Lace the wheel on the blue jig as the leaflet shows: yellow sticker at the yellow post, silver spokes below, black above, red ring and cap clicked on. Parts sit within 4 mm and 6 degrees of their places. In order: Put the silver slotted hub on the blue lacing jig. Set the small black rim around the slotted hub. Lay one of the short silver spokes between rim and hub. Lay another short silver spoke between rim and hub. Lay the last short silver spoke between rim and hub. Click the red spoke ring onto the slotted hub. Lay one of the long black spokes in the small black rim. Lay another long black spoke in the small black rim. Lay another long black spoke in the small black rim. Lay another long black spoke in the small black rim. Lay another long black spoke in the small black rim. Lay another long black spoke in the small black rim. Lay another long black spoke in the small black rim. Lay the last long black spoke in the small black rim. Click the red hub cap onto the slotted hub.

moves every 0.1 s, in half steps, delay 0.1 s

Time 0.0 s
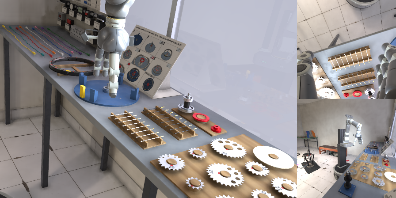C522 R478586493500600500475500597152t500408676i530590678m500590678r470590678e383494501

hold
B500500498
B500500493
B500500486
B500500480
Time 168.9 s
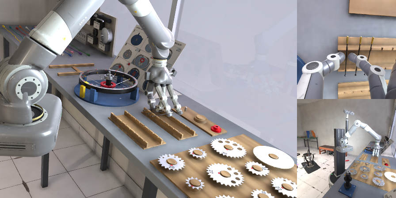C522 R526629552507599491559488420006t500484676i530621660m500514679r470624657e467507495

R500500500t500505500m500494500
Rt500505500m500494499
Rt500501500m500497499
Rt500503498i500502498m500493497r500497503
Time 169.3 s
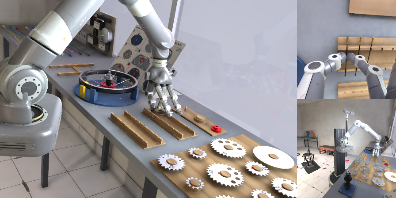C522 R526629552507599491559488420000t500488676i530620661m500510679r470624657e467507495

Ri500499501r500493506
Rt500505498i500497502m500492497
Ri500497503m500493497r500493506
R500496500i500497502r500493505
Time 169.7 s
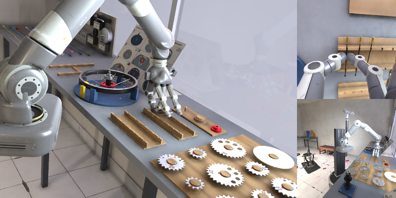C522 R526629552507599491559488420000t500488676i530617663m500509678r470618663e467507495

R500484500i500494504
R500468500500496500500
R497446501497472501500i500494504r500496502
R490430504495446502500i500494504r500495503
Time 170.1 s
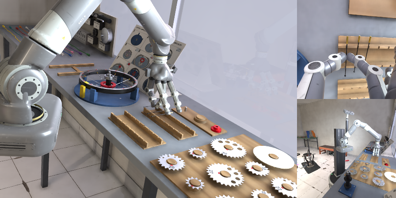C522 R526624552507599491562488422000t500488676i530612667m500509678r470611667e466506494

R466434514492428503500r500495503
R442448525492418503500
R427460534490412502500
R419466537491412501500
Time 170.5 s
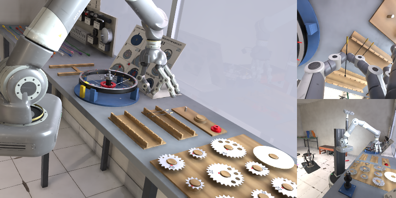C522 R516611556511599491594487469000t500488676i530607670m500509678r470606670e459500489

R415470538492412499500
R414472539492412499500
R412478539493414497500
R412486539493414495500
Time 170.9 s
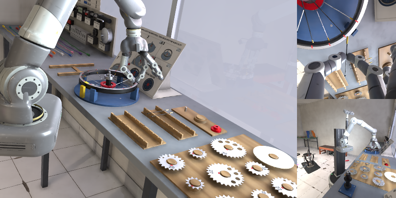C522 R498604565518598495592485537000t500488676i530607671m500509678r470606670e451496487

R411490541493414495500
R411496541494414493500
R413500541496412494500e483492489
R412502539499412493500e488494488
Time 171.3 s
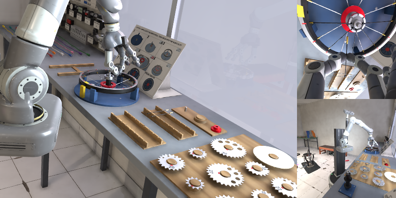C522 R478603574524597504548484586000t500488676i530607671m500509678r470606670e444493484

R414502539501412492500
R416506538502418490500
R434524528503440477500
R454542515504462465500
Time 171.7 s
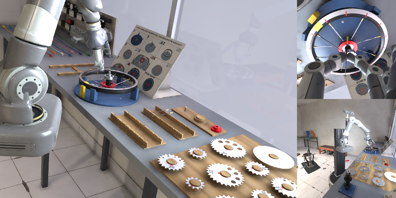C522 R460604583525595520485484598000t500488676i530607671m500509678r470606671e441492483

R469544506506480470500
R485536500
R496522498503500497500
hold
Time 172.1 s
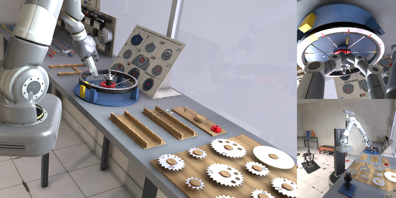C522 R454613585537589526470485594000t500488676i530606671m500509678r470606671e437492487

hold
hold
R499504497498500504500
R496508498499502508500
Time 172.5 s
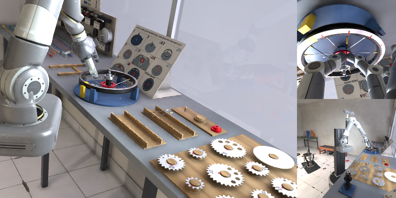C522 R454613585537589527470484594000t500488676i530606671m500509678r470606671e437493487

R494510498498502510500
R494508498497500512500
R496508498496500516500
R498508499497500518500
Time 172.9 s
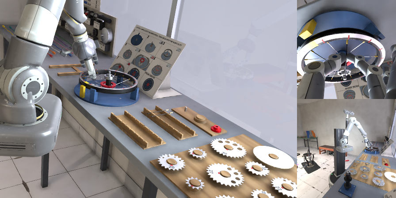C522 R453615584530592525472484595000t500488676i530606671m500509678r470606671e439493488

R500508500497500516500
R502504501496500514500
R502504501496500514500
R502504501498500510500
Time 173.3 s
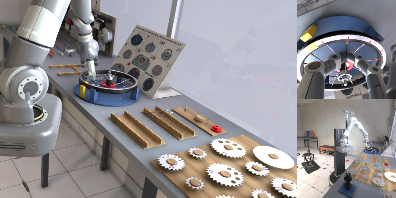C522 R453617584519596522474483595000t500488676i530606671m500509678r470606671e444494488

R500502500499500506500
hold
hold
hold
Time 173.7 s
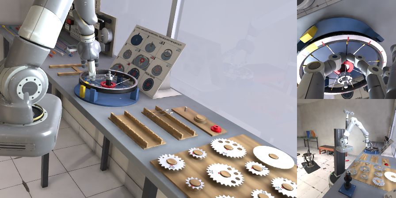C522 R452617584515597521475483595000t500488676i530606671m500509678r470606671e446495488

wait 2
R503500499
hold
R501502498
hold
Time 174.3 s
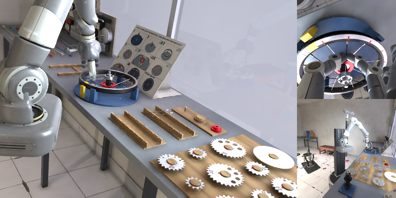C522 R453617584515597521475483595000t500488676i530606671m500509678r470606671e446495488

hold
R500500500t500503499i500499500m500495498
Rt500501500m500498500
Rt500499500i500501500m500501500
Rt500498500m500502500
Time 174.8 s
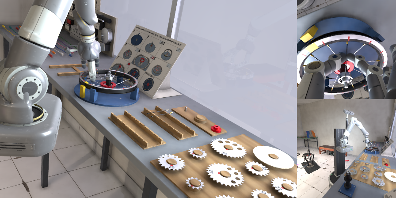C522 R453617584515597521475483595000t500488676i530605671m500510679r470606671e446495488

Rt500496500m500503500
Ri500499500m500503500
Ri500502498m500503500r500503498
Rt500499500i500510493m500502499r500511493
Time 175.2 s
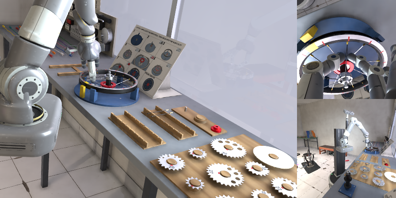C522 R453617584515597521475483595005t500485676i530606671m500513679r470606670e446495488

R500496500i500514490r500514490
R500484500500504500500i500513490r500513491
R501466498500512500500i500508493r500508493
R509446495499536502500i500505496r500505496
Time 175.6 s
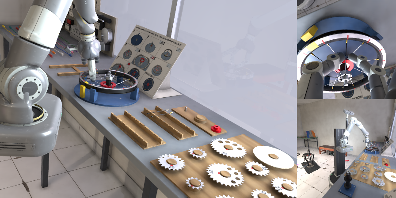C522 R453615584515597521477483596007t500484676i530620661m500514678r470620661e446494487

R523436488498562504500i500503497r500503497
R551452476498578506500
R579474462499584508500
R599490455501586507500
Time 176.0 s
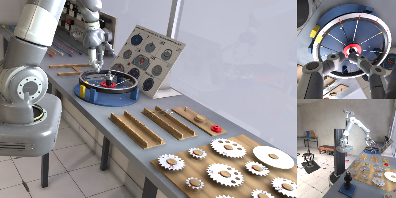C522 R461604580520597512525483595007t500484676i530621661m500514678r470624657e441492484

R606498449502588505500i500503497
R606502449502588505500i500503497
R608504450502586505500i500503497
R607508448503586503500i500503497
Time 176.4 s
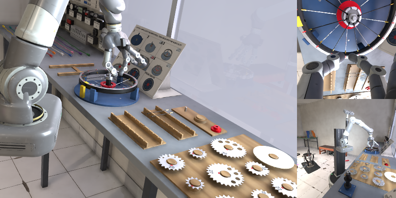C522 R484603569519598500580484558007t500484676i530618663m500514678r470624657e444493483

R604514449505586504500i500503497
R604520450506586502500
R606528449506586501500i500505496
R604532450507586499500
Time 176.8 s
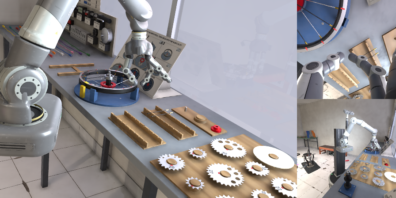C522 R507607557513599493599486495007t500484676i530616665m500514678r470624657e452496485

R596534452507586499500
R583546459506584496500i500505496
R566558467506578496500i500505496
R536564483503556497500e537526516
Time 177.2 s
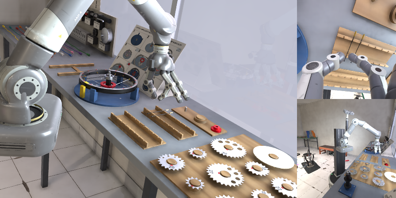C522 R527616547508599490574487434007t500484676i530622660m500514678r470624657e462501488

R511564494502532496500
R500548500502512496500i500502498
R497528503
R498512499
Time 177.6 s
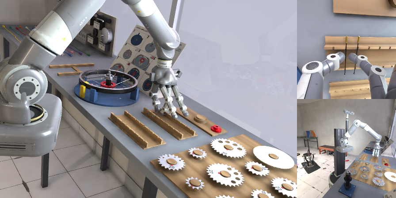C522 R530628546507599490558488419007t500484676i530623659m500514678r470624657e469506492

hold
hold
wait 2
Rt500505500i500502498m500496500
hold
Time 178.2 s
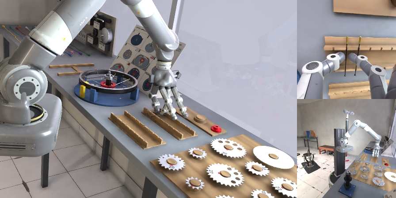C522 R530629546508599490558488420007t500484676i530623659m500514678r470624657e469506492

Rt500505500m500495500
Rt500501500m500495500
Rt500502499i500502498m500498499r500500501
Rt500504498i500499501m500495497r500496504
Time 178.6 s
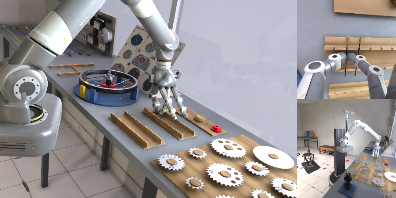C522 R530629546508599490558488420000t500487676i530622659m500510678r470624657e469506492

R500492500t500505498i500496503r500493506
R500480500t500506498i500495504m500495498r500493506
R499456502499490502500i500495504r500492506
R494430504497470503500i500494504r500492506
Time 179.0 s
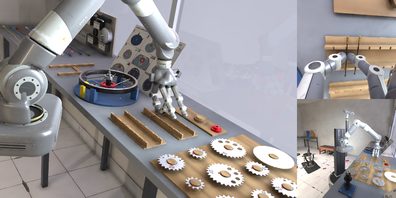C522 R530627546508599490558488420000t500488676i530618663m500510677r470619662e468506491

R472424521494452504500t500504499m500494498r500493505
R436436543491436505500i500496503r500494504
R413452561490428502500i500495503r500495503
R407462567490430502500
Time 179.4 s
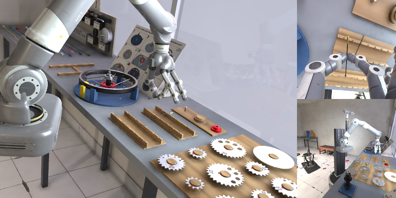C522 R523612551509599490582487445000t500489676i530612667m500510678r470611668e462501488

R405468566490432502500t500504498i500497502r500496502
R407472565491434501500i500497502
R405478564492436499500
R409486561492438499500
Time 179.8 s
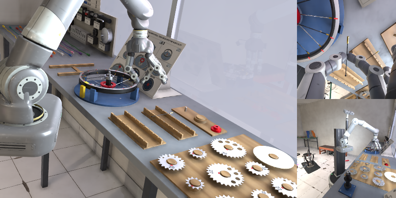C522 R503605566514598489599485496000t500489676i530608670m500510678r470606671e454498491

R411492560492440499500
R414498559493442497500
R414502559493442495500
R414502559495442496500
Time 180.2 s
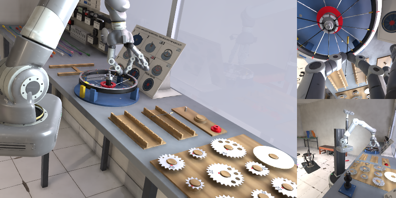C522 R483603579521597491589484542000t500489676i530606671m500510678r470605671e449499496

R415502557495442496500
R416502555496442494500
R428516548491452485500
R448538535481470472500
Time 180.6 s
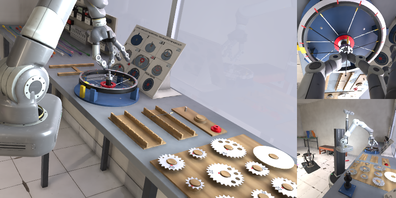C522 R464603592528596498561484577000t500489676i530606671m500510678r470605671e445501502

R466548523480484470500
R482540512490494483500e487530547
R495524502499500493500
hold
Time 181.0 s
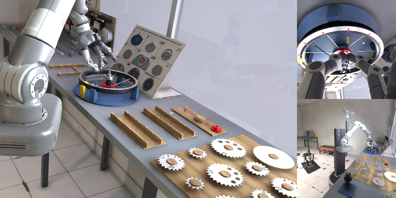C522 R456612598545589492545485588000t500489676i530606671m500510678r470605671e440508515

hold
hold
hold
hold
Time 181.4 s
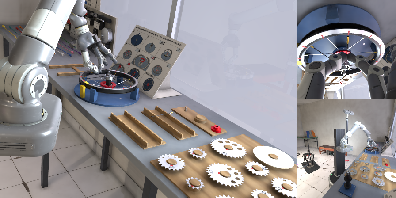C522 R456613598546589492546484588000t500489676i530606671m500510678r470605671e440508515

R496506498501500503500
R494510499503498508500
R496508500504498510500
R497506503506500511500
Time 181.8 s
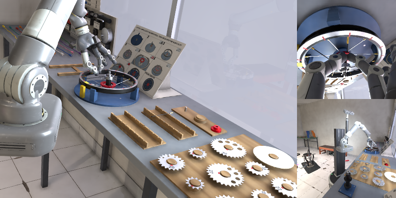C522 R455614598543590494546484588000t500489676i530606671m500510678r470605671e440508515

R497508503510500513500
R497508501509500515500
R499506497509500515500
R503506499509500515500
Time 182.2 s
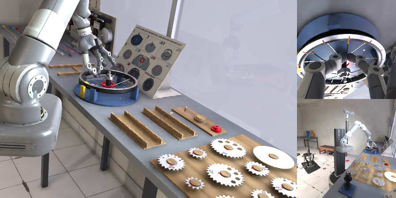C522 R454616598535594499547484587000t500489676i530606671m500510678r470605671e444507512

R503504499508500512500
R503502499505500509500
hold
hold
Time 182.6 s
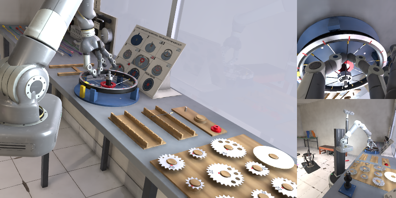C522 R455617598527596504548483586000t500489676i530606671m500510678r470605671e447505508

Rt500502499m500495498
Rt500501500m500498500
Rt500499500m500501500
Rt500498500m500502500
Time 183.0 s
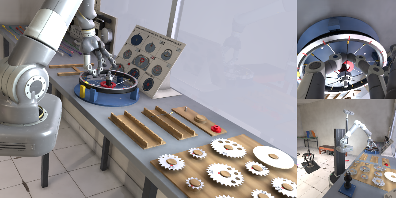C522 R455617598526596504548483586000t500489676i530606671m500511678r470605671e447505508

Rt500497500m500503500
Rt500497500m500503500
Rt500497500i500503498m500502500r500504498
Ri500511493r500511493
R500498500i500514490r500514491
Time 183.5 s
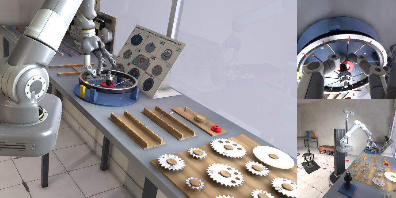C522 R455617598526596504548483586005t500485676i530606671m500514678r470606671e447505508

R500482500500504500500i500512491r500513490
R502464496502510501500r500509493
R516442487503528503500i500505496r500504496
R537432474502550505500i500505496r500505496
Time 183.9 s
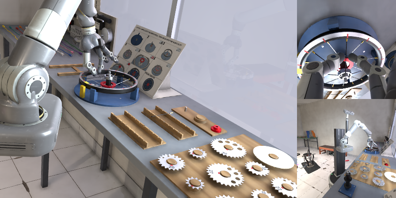C522 R455613598526596504552483584007t500484676i530618663m500514678r470620661e446504507

R568452453501560507500i500505496r500504496
R595480436502564505500i500504496
R606496425504564506500r500502498
R606498425505560504500
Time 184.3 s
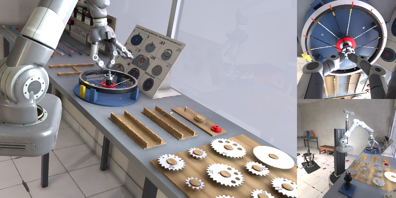C522 R468603589522597496582484555007t500484676i530623659m500514678r470624658e447500499

R604500424504560502500
R604502424506560502500
R604508424506560502500
R604514424506560502500
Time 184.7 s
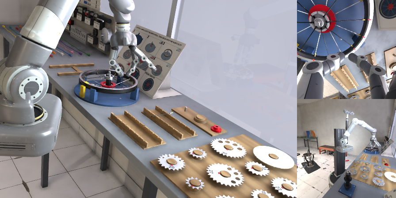C522 R491603572516598491598485511007t500484676i530625657m500514678r470625656e451498491

R602522428504560500500
R600526427505558498500
R600528427505558498500e540510482
R598532428505560498500
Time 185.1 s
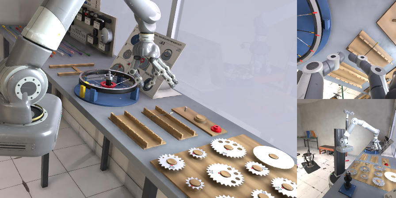C522 R514608556511599490593486465007t500484676i530625657m500514678r470625656e457498487

R588544435506560496500
R569554449506556496500
R538564471503540497500
R513568490502522496500
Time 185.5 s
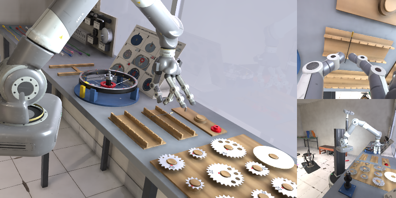C522 R533617541507599490567488427007t500484676i530625657m500514678r470625656e467503486

R499552502502510496500
R497530501501502498500
R498514499
hold
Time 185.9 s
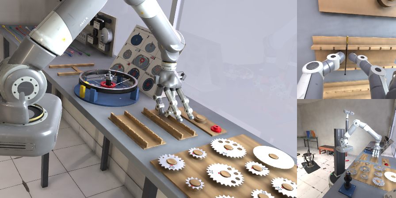C522 R534629540507599490559488420007t500484676i530625657m500514678r470625656e471506489

hold
hold
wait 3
R500498500
hold
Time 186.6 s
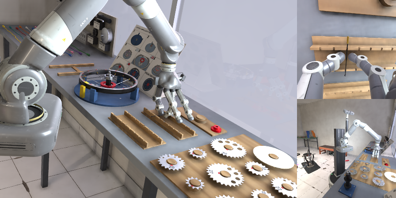C522 R534629540507599490559488420007t500484676i530625657m500514678r470625656e471506489

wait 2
R500502500t500505500m500494500
hold
Rt500505500m500494500
R500498500t500502499m500497498r500499501
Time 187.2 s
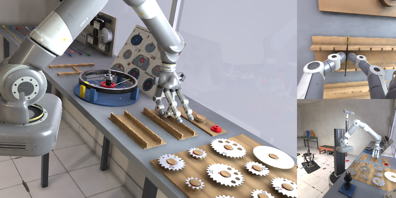C522 R534629540507599490559488420000t500487676i530625657m500511679r470625656e471506489

R500484500t500504498i500495505m500493497r500494505
R500466500500498500500i500493506r500493506
R494440504499488502500t500505498i500493506r500493506
R484422513497476503500i500493506r500492506
